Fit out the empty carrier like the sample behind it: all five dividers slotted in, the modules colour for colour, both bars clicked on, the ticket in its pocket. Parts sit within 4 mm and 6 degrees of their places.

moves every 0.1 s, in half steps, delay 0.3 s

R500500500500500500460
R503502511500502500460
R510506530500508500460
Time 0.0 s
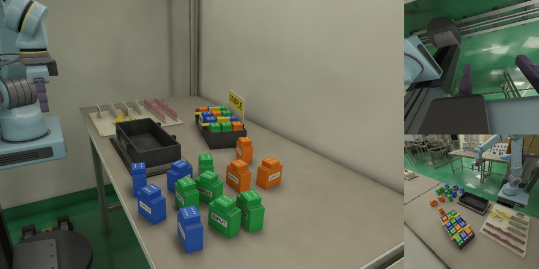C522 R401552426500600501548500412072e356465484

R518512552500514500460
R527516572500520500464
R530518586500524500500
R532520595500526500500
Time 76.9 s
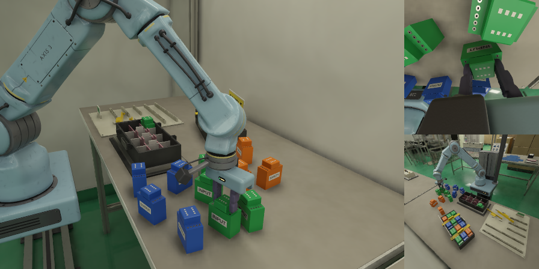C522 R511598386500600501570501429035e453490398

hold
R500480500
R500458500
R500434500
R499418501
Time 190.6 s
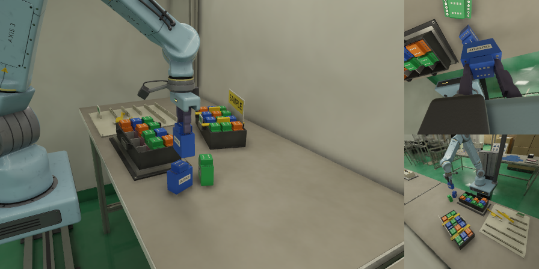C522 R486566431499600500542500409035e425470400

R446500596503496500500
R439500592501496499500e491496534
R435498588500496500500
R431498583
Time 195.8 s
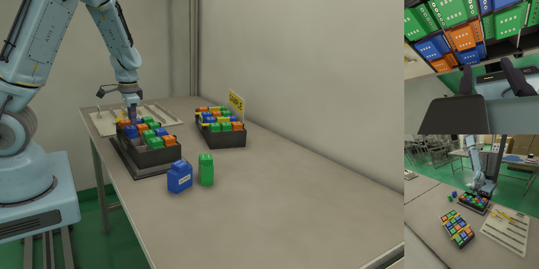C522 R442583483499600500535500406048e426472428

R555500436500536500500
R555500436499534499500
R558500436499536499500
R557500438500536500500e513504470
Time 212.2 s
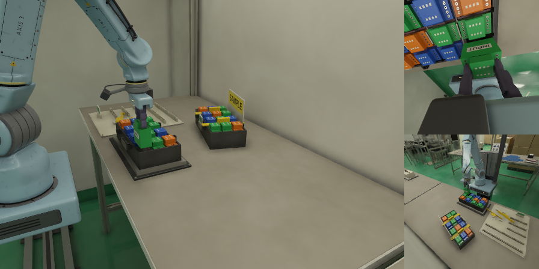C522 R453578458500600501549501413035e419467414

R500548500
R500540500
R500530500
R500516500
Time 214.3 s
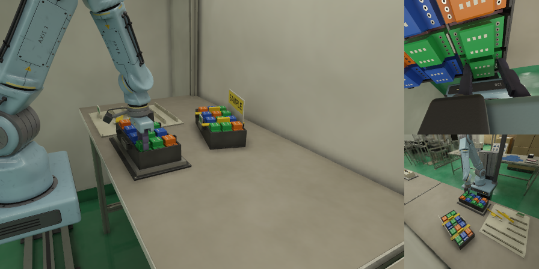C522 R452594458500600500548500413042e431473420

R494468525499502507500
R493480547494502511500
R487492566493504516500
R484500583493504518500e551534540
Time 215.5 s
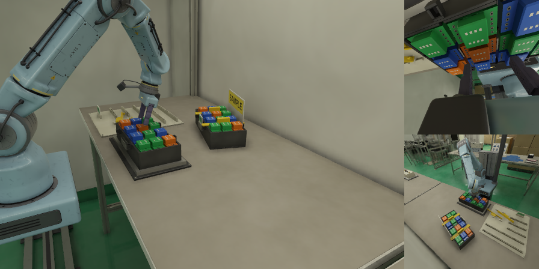C522 R444585501466593487540502408062e446489443

R481500600491506523500
R481500589493504521500
R484502581493504518500
R487510566494504514500
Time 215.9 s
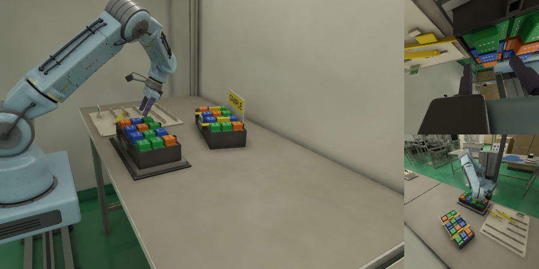C522 R439584523450585482536501407062e451504460

R490520552496504513500
R491534551496504513500
R490550558496504513500
R489554557496504513500
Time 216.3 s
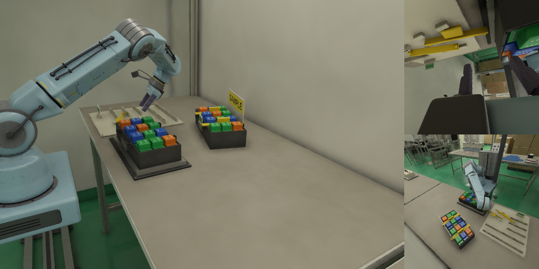C522 R436586538440577480533501406062e450518474

R490552552496502513500
R493544538497502508500
R494534520499502504500
R500520506
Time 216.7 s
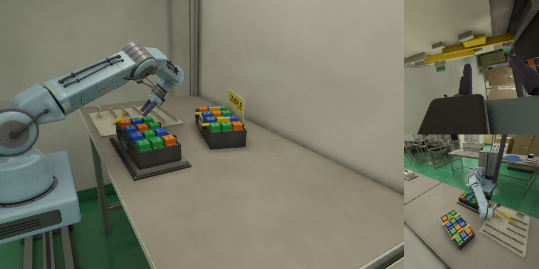C522 R434597550432570478531500405062e447538487

R500512503
R500504500
hold
hold
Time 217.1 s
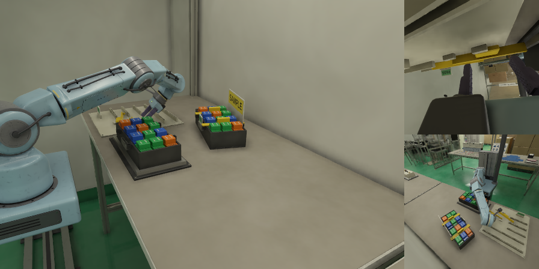C522 R433603553430568478530500405062e445544490

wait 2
R492508497
R482516493
R476520493
R477520491e510498493
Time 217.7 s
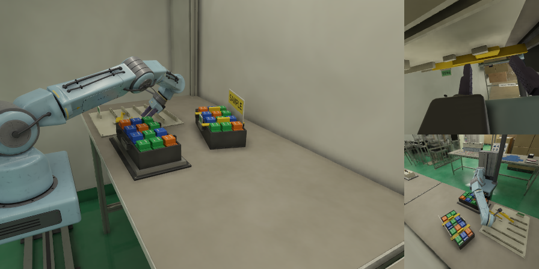C522 R433603553430568478530500405062e445544489

R479518493e510500493
R486516494
R490510499
hold
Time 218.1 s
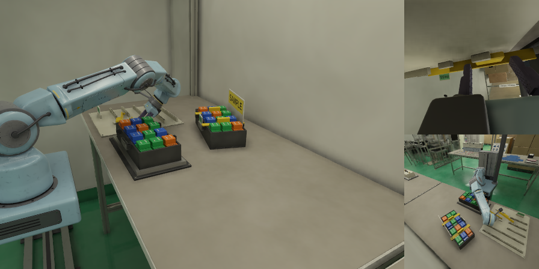C522 R428608551430568478530500405062e447543488

hold
R500500500500500500460
R500500500500500500460
R500500500500500500460
R500500500500500500460
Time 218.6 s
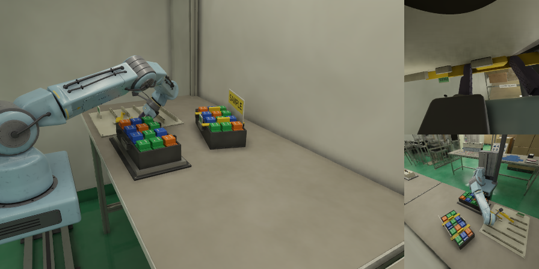C522 R426609551430568478530500405062e447543487

R500500500500500500490
R500500500500500500490
R500500500500500500490
hold
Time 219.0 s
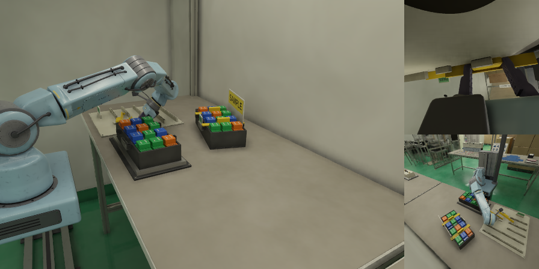C522 R426609551430568478530500405049e447543487

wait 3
R500480500
R501458499
R503436492497504492500
R506424486493508484500
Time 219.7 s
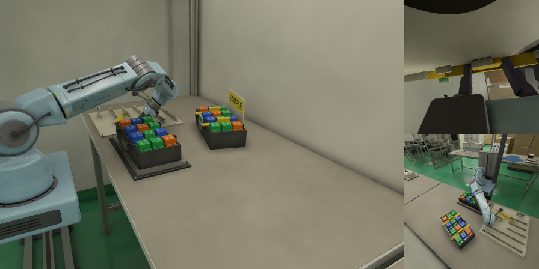C522 R426608551430568478530500405048e447542487

R510428479492512477500
R513444476489516472500
R514462472487516470500
R511476472487516470500
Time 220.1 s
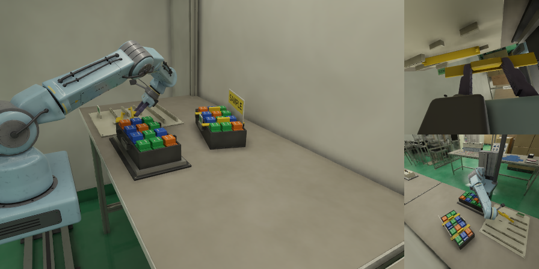C522 R428593548437575479524493403048e446527483

R514484472486518469500e480448480
R514486472486518469500
R514488472486516469500
R511488472486516469500
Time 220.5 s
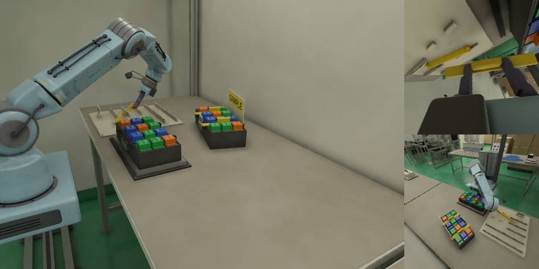C522 R431586542453586479507480402048e441512478

R513486470486516469500
R516486470487516470500
R514486472487516470500
R513486470487518470500
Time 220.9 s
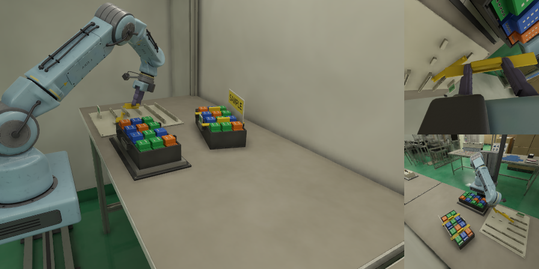C522 R434584535472592474489470405048e434502475

R513484470487518467500
R513484470487516467500
R513484470489516469500
R513484470487518470500
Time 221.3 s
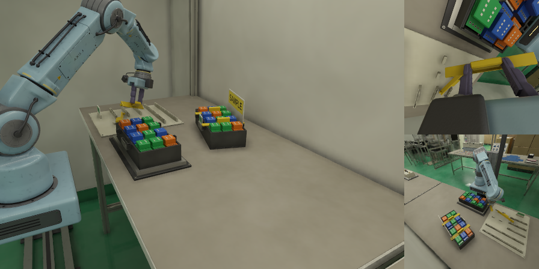C522 R437581528490594468469467411048e427495474

R513484470486518469500
R513486470487516467500
R513488470489516469500
R513492470487518470500
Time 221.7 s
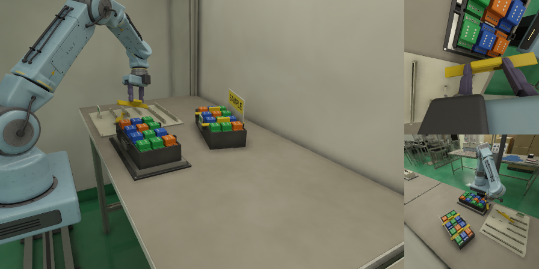C522 R440577522507591459450468420048e419491473

R513498470486518469500
R511502469486516469500
R511504469487516467500
R511504469489518469500
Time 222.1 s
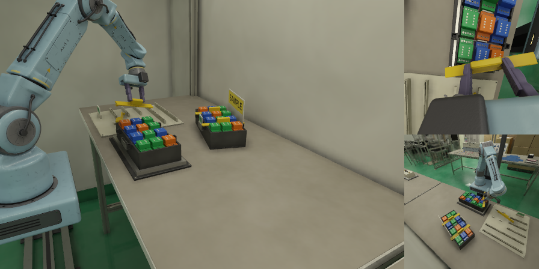C522 R443576515523583449433475430048e413489475

R510506470487518470500e491510517
R510508470487518470500
R510508473489516472500
R507508476489514475500
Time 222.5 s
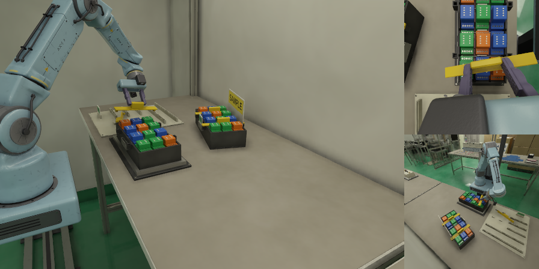C522 R445577508534571438420487442048e410490478

R506514483492508483500
R503520492497504492500
R501516496499502496500
R500510500
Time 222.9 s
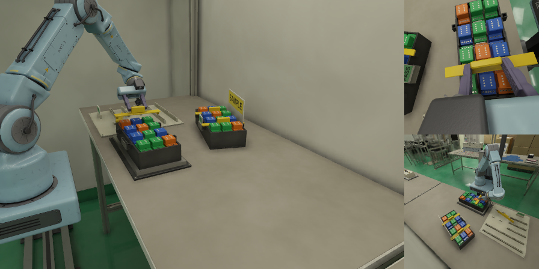C522 R447579503539559430413499450048e408494482

hold
R500502500
hold
hold
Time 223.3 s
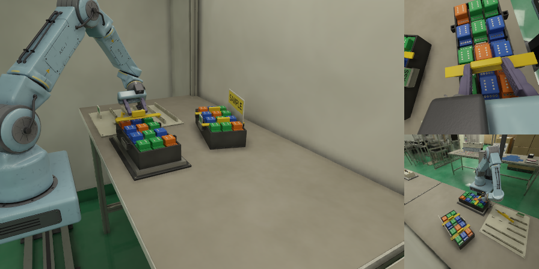C522 R447582503540558429413500451048e408495483

hold
R500512500503500500500
R501524501504500499500
R501528501
R500524500
R500520500
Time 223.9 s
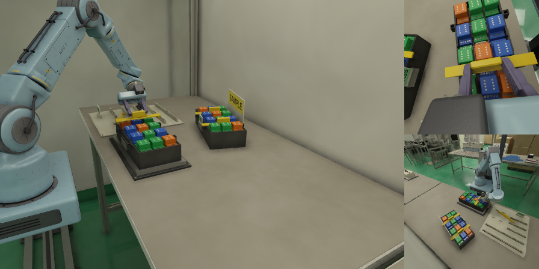C522 R448584503540559430413501451048e408496484

R500516500
R501520501
R501516501
R501514501
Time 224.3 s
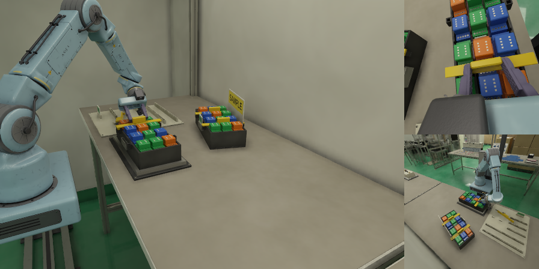C522 R447588502539559429412501452048e409499486

hold
hold
hold
hold
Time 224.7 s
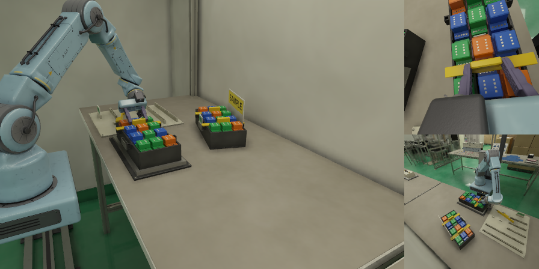C522 R447590502540558429412501452048e409500487

R503506503
R503498503
hold
R501496504
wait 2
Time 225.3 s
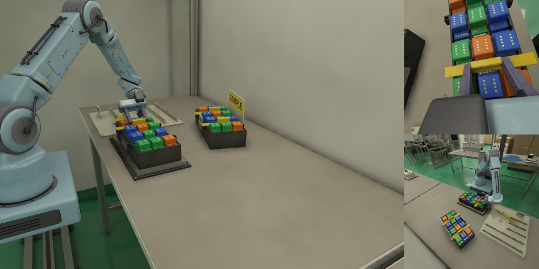C522 R447590502540558429412501452048e409499486

R503498503
R503500503503500500510
R501500504503500500509
hold
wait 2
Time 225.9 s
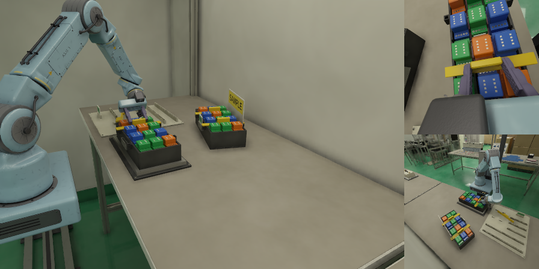C522 R448590503540559430412501452056e409499486

hold
R503484500
R503468500500498500460
R500462503499494501460
R496466507496490504460
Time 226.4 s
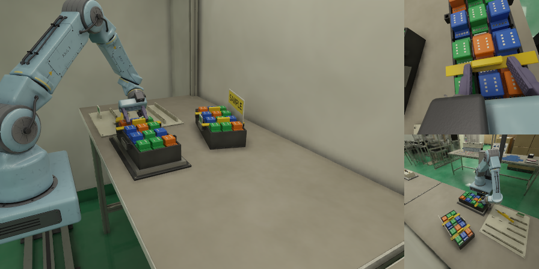C522 R447589503540559430412501452058e409498486

R490480513494482508465
R487494518494474511500
R484502521493470513500
R483504523491468517500
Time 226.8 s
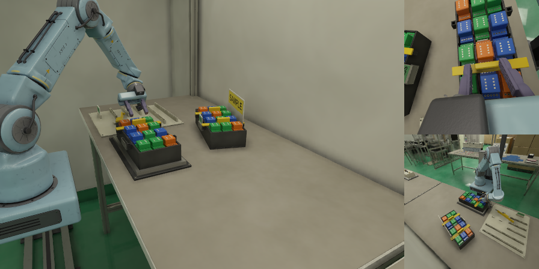C522 R447582504542559431416498446032e406494483

R483504523491468517500
R484504524493468516500e499496496
R483506523493468516500
R484506521491466514500
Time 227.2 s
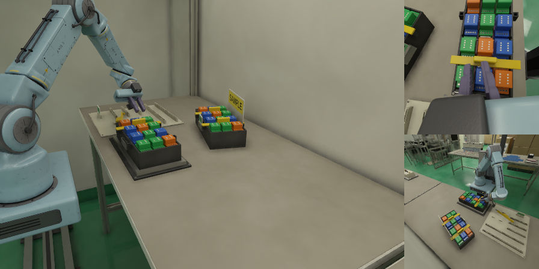C522 R444582509551561439432486429016e404493483

R482504524490466513500
R483504525489466511500
R484506524490466513500
R483506523489466514500
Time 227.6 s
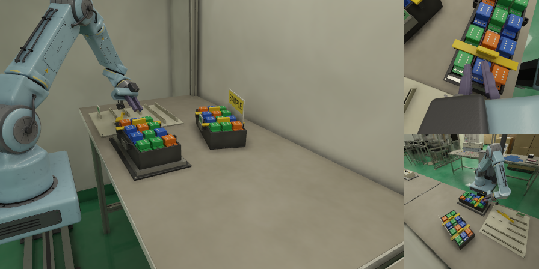C522 R440583514558563449454474415016e403493482

R483506523490468516500
R480508525491468517500
R483508523490468516500
R480510523491466514500
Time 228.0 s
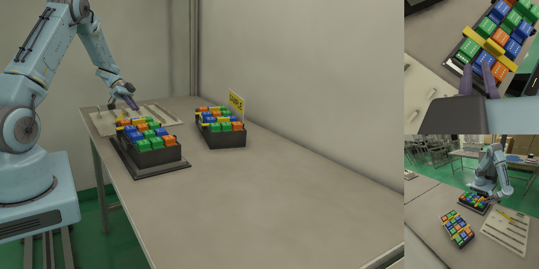C522 R436584519563566459480463409016e401492482

R480510523491466514500
R482508524491466514500
R482508524490466513500
R483508523489466514500
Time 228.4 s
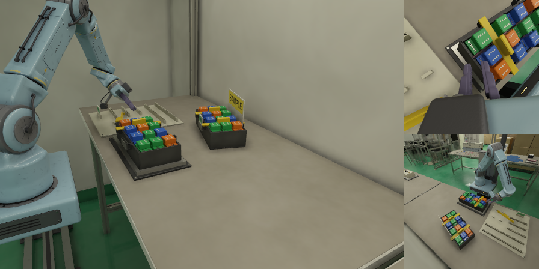C522 R432586524564571471508456410016e401491482

R482508521490468516500
R482508521491470517500
R477508523491468517500
R479510524490468516500
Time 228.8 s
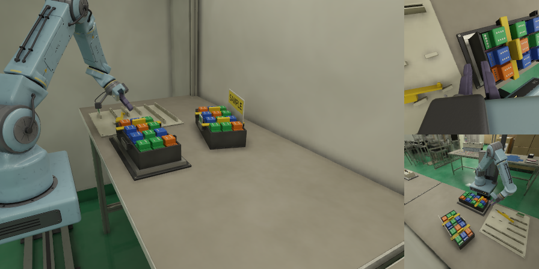C522 R428588529562576482536451420016e402491481

R480510523490466516500e518504499
R480508523491466514500
R480508523493466513500
R479508524493466513500
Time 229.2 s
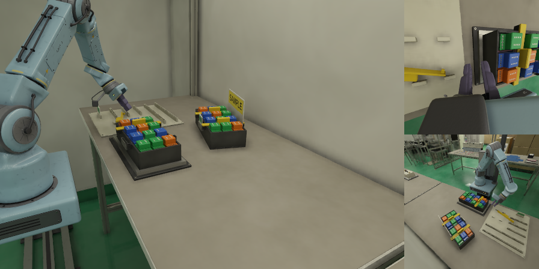C522 R423590534556582490559452435016e404491481

R480508523491466514500
R482508521490468516500
R479508521490468516500
R479508521489468514500
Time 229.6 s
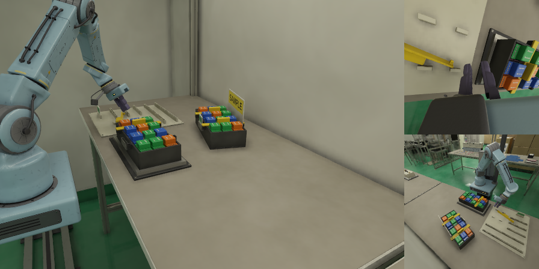C522 R419592539548587499579456457016e407492481

R480508520489468514500
R479510521490466516500
R479508521493468516500
R479508521493468516500
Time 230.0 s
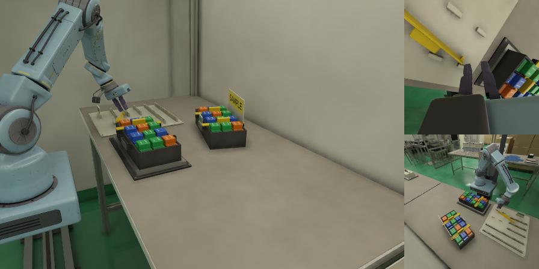C522 R414594544538593502591463482016e411495482

R480508517494470514500
R484508516494474511500
R487512513497480508500
R491516508499488504500e516518507
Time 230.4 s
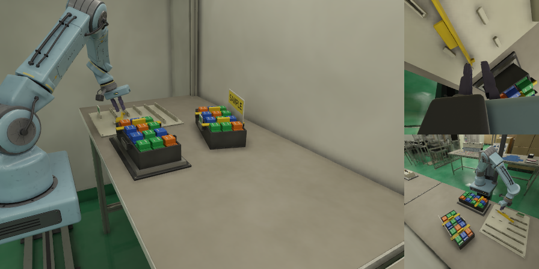C522 R409595549526596504596474508016e415498483

R497516503e511514506
R500510500e504506504
R500504500501500501500e501500501
R500502500
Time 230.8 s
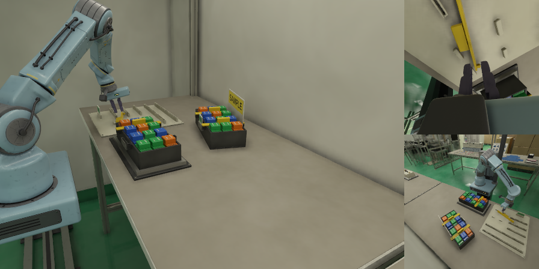C522 R407598551521598504596479521016e418502485

R500502500500500500500
hold
hold
hold
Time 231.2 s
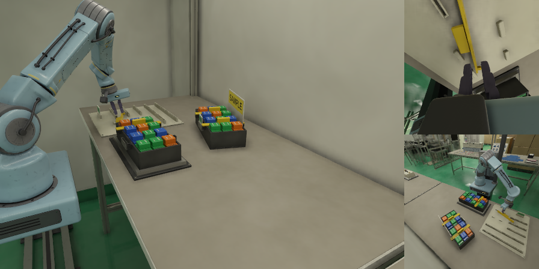C522 R407599551520598505596479521016e418502485

R504514499499500501500
R506528497
R506530497497500500500
R504524499
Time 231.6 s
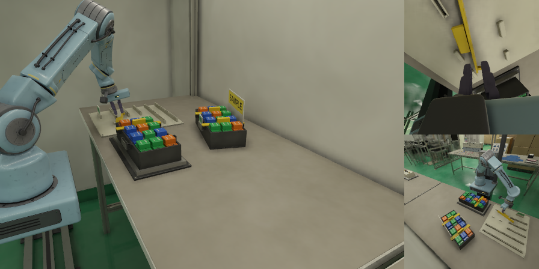C522 R407600551520598505596480521016e418503485

R503514500
hold
hold
hold
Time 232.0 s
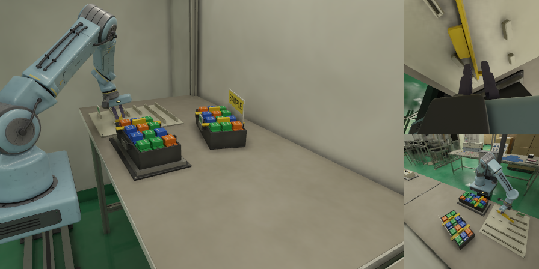C522 R408606550520598503596480521016e419505487

hold
R500504500
R501508501
R504510501
R504510501
